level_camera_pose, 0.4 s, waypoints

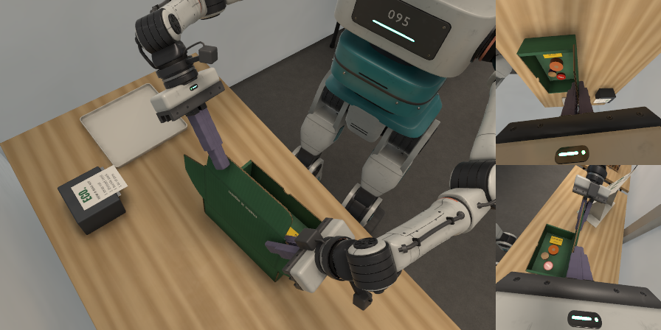R -26 645 413, 42 73 -54, -64 -19 -75, 0. L 86 763 293, -45 79 41, -66 2 -75, 4. Base. Camera 947, 3 85 53, 100 -4 0
R494661353542573446436481425000 L521691323455579541434502425004 B500500500

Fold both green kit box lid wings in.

R498669359541573445438479425000 L521691323454579541436503423000
